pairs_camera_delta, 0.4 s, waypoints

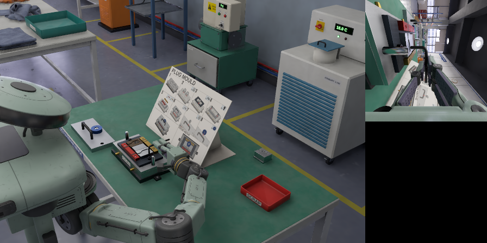R -87 90 1566, -54 -42 73, 0 -86 -50, 6. Base. Camera 984, 0 -86 -50

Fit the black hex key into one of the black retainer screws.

position x=+0 y=+9 z=+5 rotation rx=+0.1 ry=+0.0 rz=-0.1 grip=-6 | base forward=+0 left=+0 turn_left=+0.0
